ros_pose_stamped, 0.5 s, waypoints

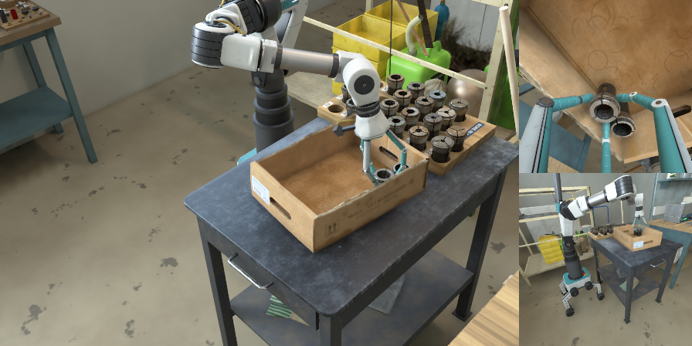R 705 -271 856, 23 8 -97, -23 97 3, 48, tips 0 -31 198, 25 14 199, -27 17 199. Base. Camera 1325 -1201 1771, -60 50 -62, 68 73 -8
pose: {position: {x: 0.7054, y: -0.2706, z: 0.8565}, orientation: {x: -0.114, y: 0.986, z: 0.027, w: 0.120}}
gripper: {position: 0.0482}
thumb: {thumb_x: 0.0000, thumb_y: -0.0313, thumb_z: 0.1983}
index: {index_x: 0.0245, index_y: 0.0140, index_z: 0.1985}
middle: {middle_x: -0.0270, middle_y: 0.0170, middle_z: 0.1989}
base: {forward: 0.0000, left: 0.0000, turn_left: 0.000}

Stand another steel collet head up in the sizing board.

pose: {position: {x: 0.6935, y: -0.2559, z: 0.9678}, orientation: {x: -0.114, y: 0.986, z: 0.026, w: 0.121}}
gripper: {position: 0.0336}
thumb: {thumb_x: 0.0000, thumb_y: -0.0142, thumb_z: 0.1938}
index: {index_x: 0.0022, index_y: 0.0012, index_z: 0.1914}
middle: {middle_x: -0.0034, middle_y: 0.0009, middle_z: 0.1909}
base: {forward: 0.0003, left: 0.0000, turn_left: 0.000}
